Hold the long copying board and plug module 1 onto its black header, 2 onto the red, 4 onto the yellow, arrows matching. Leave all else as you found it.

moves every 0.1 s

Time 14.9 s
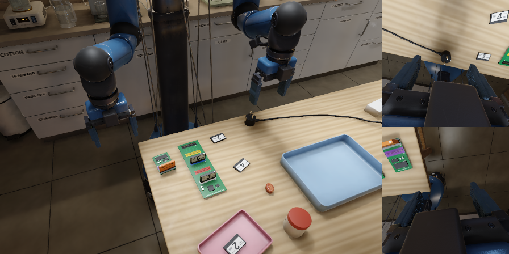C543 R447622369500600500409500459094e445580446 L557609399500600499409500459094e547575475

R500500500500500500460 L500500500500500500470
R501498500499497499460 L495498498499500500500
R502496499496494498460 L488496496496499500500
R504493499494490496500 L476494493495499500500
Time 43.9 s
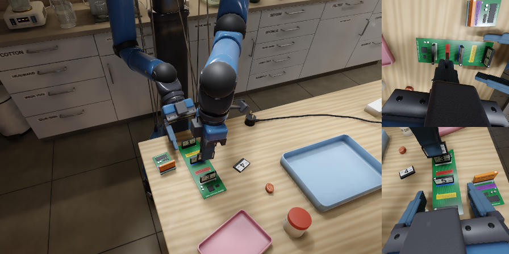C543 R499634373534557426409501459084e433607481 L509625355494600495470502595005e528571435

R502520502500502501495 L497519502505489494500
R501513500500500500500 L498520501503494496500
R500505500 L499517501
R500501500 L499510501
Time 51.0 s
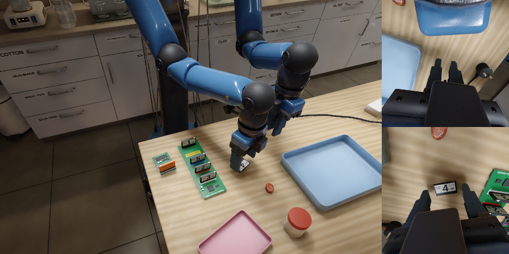C543 R537638361500600500428500431064e484588420 L560625379495600494450502587018e551593456

R499515501500500500496
R499508501
R500503500
R500501500
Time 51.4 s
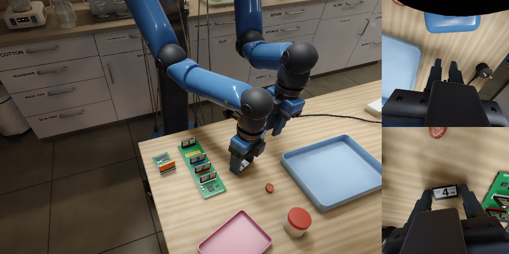C543 R537643361500600500428500431060e484589421 L560624379495600494450502587018e551593456

hold
R500500500500500500476
hold
hold
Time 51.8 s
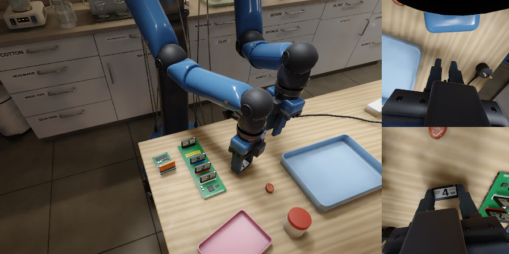C543 R537643361500600500428500431048e484589420 L560624379495600494450502587018e551593456

hold
R500498500 L500499500500499500500
R499493501 L499495499498496502500
R498486502 L497491498496492504500
R495477504501495495500 L493489497497489506500
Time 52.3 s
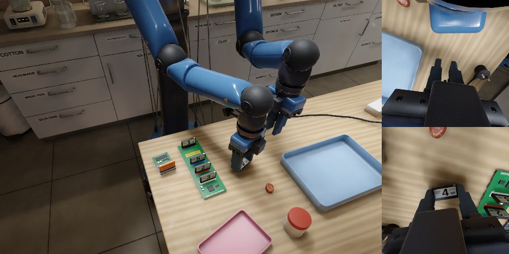C543 R537641361500600500428500431048e484589421 L560623378493599492446503584018e552593457

R492472506501490490500 L490489496498486509500
R490475506501489487500 L489490495500485510500
R490480507501488486500 L488492495502486511500
R490484508501488486500 L487494494503486512500
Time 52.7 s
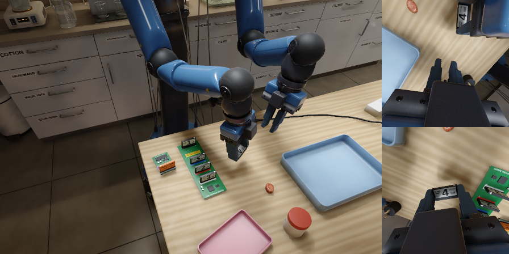C543 R533630364515599502439511422048e476594423 L555619376482598488430496571018e553592455

R490487508501488487500 L487495495504487512500
R490489508501488487500 L488496496505488512500
R489490508501487486500 L488496496507488512500
R488491509501487486500 L488496496508488511500
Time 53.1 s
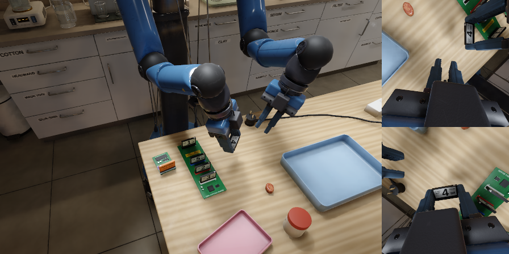C543 R528624368537592509461524411048e468598426 L549616374464593490419475553018e555590453

R488491509501488487500 L487497497509489511500
R489492509501488487500 L487497497510490511500
R489494509501488487500 L488497497510490511500
R491495507501490489500 L488498497511491511500
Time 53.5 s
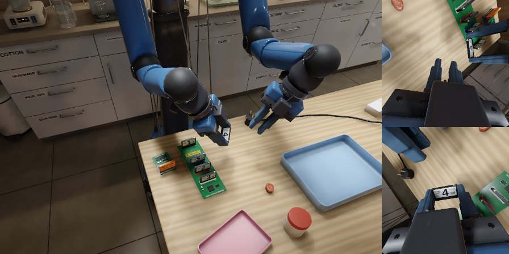C543 R524621371551584517481530406048e461601428 L544615372452588496417457536018e556587449

R493497505501493492500 L488498498512492511500
L488498498513493510500
R499500501 L488498498514494510500
R500500501500500500500 L488498499514495510500
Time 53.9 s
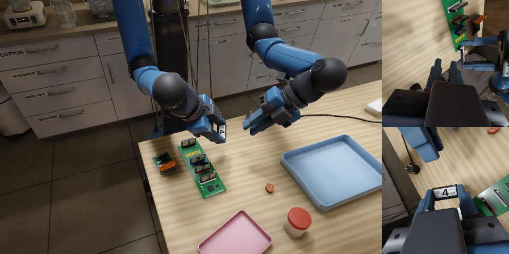C543 R521620373557579523492532406048e459601429 L538615371437577507424436514018e558581444

L488498500515496509500
L489499500515498508500
R500499500 L490499500515500508500
L489499500514498509500
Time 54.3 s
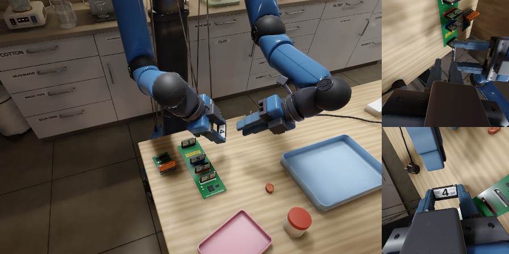C543 R521620373557579522493532406048e459601429 L533614371427564522433426495018e559572436

L488499500512495508500
L489501501509494506500
L491502501506495504500
L495501501503497502500
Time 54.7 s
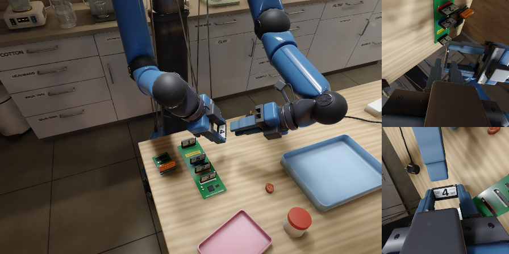C543 R521620373557579523493532406048e459601429 L528615371419553524442421479018e559568433

hold
hold
hold
L494504501
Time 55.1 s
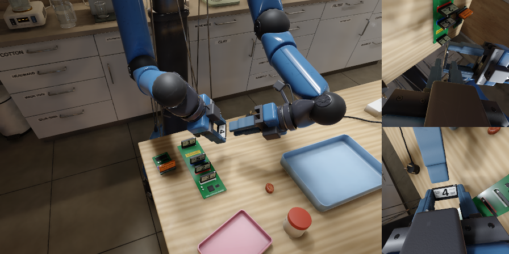C543 R521619373557579523493532406048e459601429 L528615371418553524443421478018e559568434

L487508502500501499500
L485508503
L488507504500500499496
L491505503
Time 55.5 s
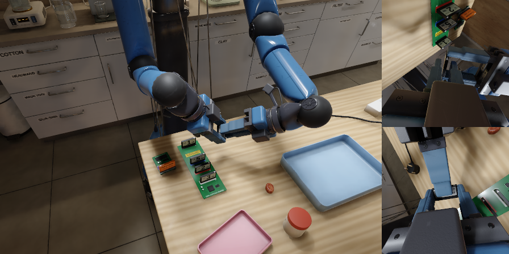C543 R521619373557579523493532406048e459601429 L522619372419554525441422478016e556571435

L495503502
hold
hold
L500499500500500500486
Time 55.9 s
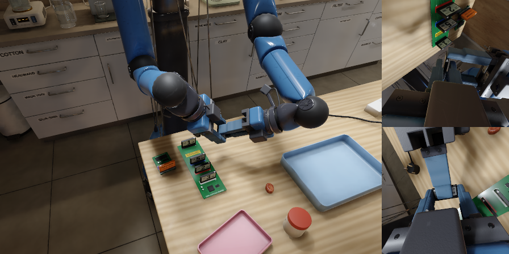C543 R521619373557579523493532406048e459601429 L521619373419554525441422478007e555572435

hold
hold
L500500500
R500500500500500500511
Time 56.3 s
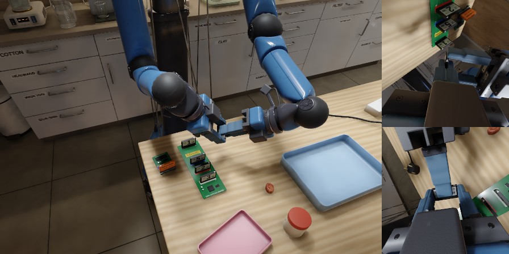C543 R521619373558579522492532406048e459601429 L521619373419553525442422478005e555572435

hold
hold
hold
hold
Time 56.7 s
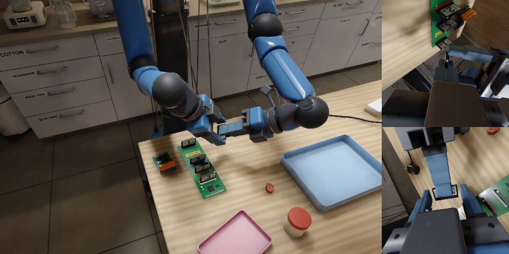C543 R521620373558579522492532406059e459601429 L521619372419554525441422478005e555572435

hold
R499499500500500500526
R494494500499501500500 L500498499501498499500
R488489499498502500500 L500496499502496498500
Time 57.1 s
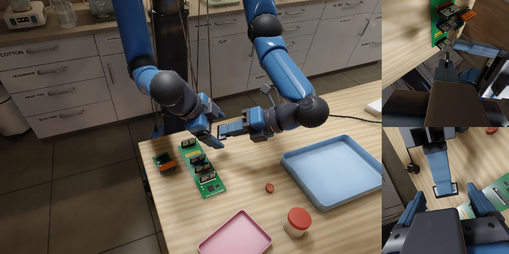C543 R520618373558579521491531405085e459602429 L521619372419554524441423476005e555572436

R487490498496507499500 L498497499503492496500
R488494499494513497500 L496498498505488493500
R489497501493515497500 L495499498506486492500
R490499501492515497500 L494499498505485492500
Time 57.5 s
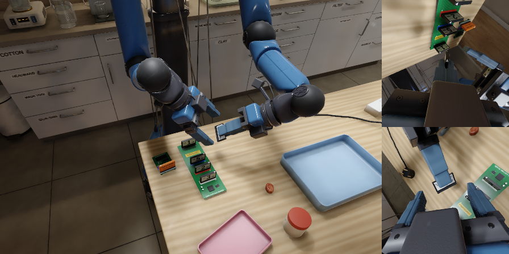C543 R514615372563578502475523406085e454605437 L520618371422561513439432459005e554579441

R491501500492515497500 L494500499505485493500
R492503500492515497500 L495501499506485493500
R492504500492515497500 L495501498506485492500
R492504501492515497500 L494501498506486492500
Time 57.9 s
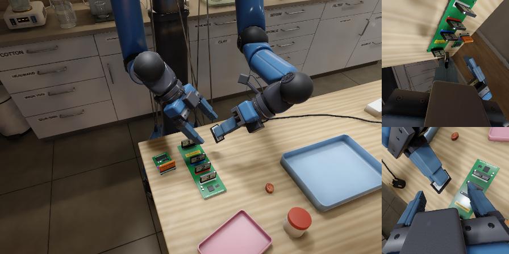C543 R511617372564574478454514412085e450609451 L517618370428570502444443440005e551586448

R492505501492515497500 L494500499506486492500
R492506501492515496500 L494501499506485492500
R492506502492515496500 L495501499506485492500
R492506502492515497500 L494501500506486492500
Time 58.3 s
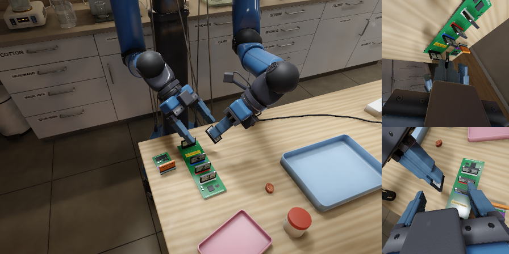C543 R507619373560566455436507424085e444610466 L515619370438578494453456423005e547589451

R493507501492515497500 L495501499505486492500
R492508501492515497500 L495502499505485492500
R492510502492515497500 L495502500506485492500
R492511502492515497500 L494501500506486492500
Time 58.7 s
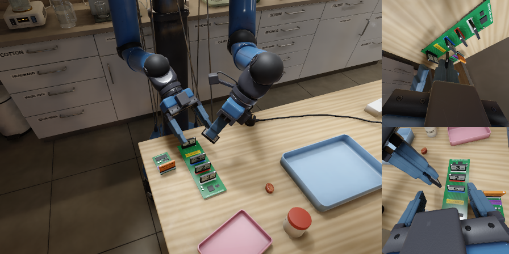C543 R504623373550557435420502440085e437608478 L512620370450586488467469411005e543591453

R492513502492515497500 L494502500506485492500
R492515502492514497500 L494502500506485492500
R493521501493513497500 L494503500506486492500
R494526501495511497500 L495502500506486492500
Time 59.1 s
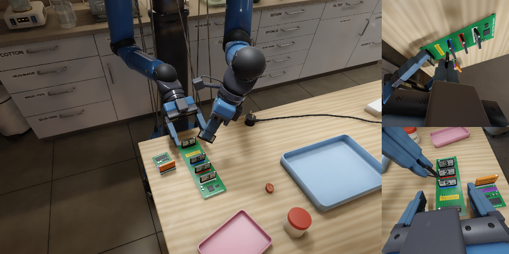C543 R500632374537547420409500458085e430606483 L510621370463592487485481403005e539591453

R497525500497506498500 L495503500506485491500
R499520498499501500495 L494503501506485491500
R499512498 L494503501506486492500
R499505500500500500474 L494503501505486492500
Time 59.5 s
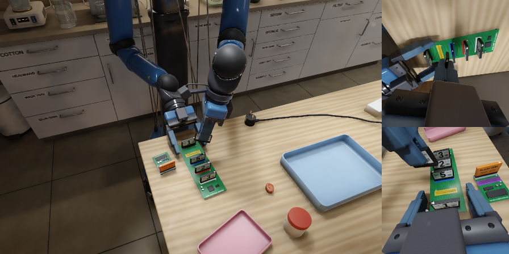C543 R500639373535546418408500460073e429606483 L507622370478597490506491401005e534589451

L494504502505485492500
L494505502506485492500
L494506502506486492500
L493507502506486492500
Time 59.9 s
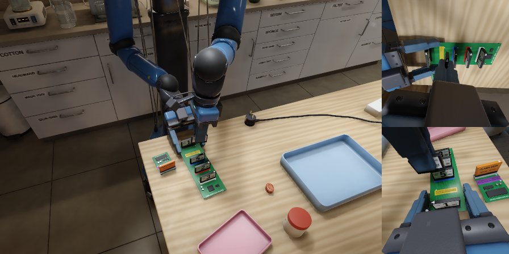C543 R500639373535545418408500460069e429606483 L505624370490599494524497403005e529586449

L491513502505487493500
L490517501504489494500
L493518501502494496500
L496516501
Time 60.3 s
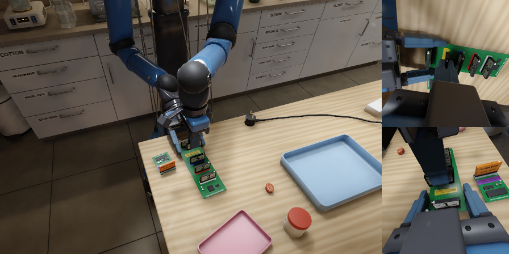C543 R500639373535545418408500460069e429606483 L501631371500600500539500408005e524583447

L498510501
L500503500500500501500
hold
hold
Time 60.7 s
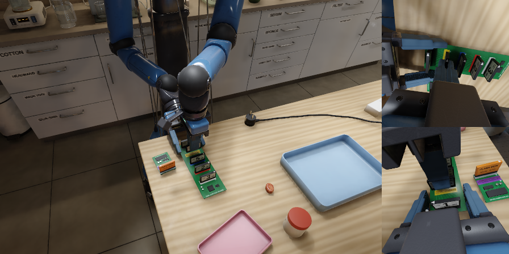C543 R500639373535545418408500460069e429606483 L501634371499600500539500408005e524584447

L499502500
L498504499
L498505499
L500504500
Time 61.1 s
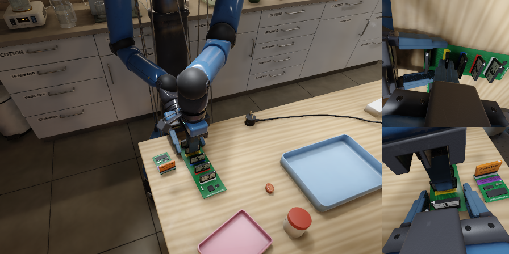C543 R500639373535545418408500460069e429606483 L500636371499600500539500408005e524583447

L500505501
L500506501
L501508502
L501510502
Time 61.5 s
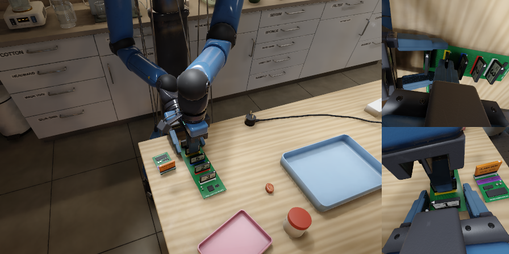C543 R500639373535545418408500461069e429606483 L500637371499600499540500408005e524584447

L501513503
L501515504
L501515504
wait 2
L501507503502500500510
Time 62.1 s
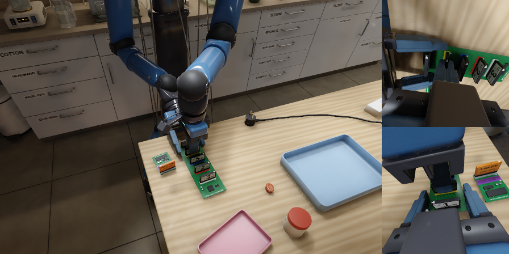C543 R500639373535545418408500461069e429606483 L500638371499600498540499408005e524584448

R501500500500500500515 L500502501502500500513
L500501501
L500500501
hold
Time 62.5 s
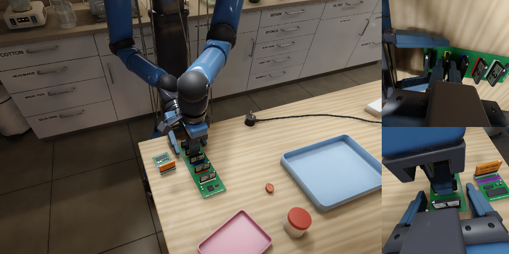C543 R500639373535545418408500461084e429606483 L500638371499600500540500408018e524584448

R500499500 L500498500
R499493500 L500491500
R499485500 L500483500
R500475500 L500473500
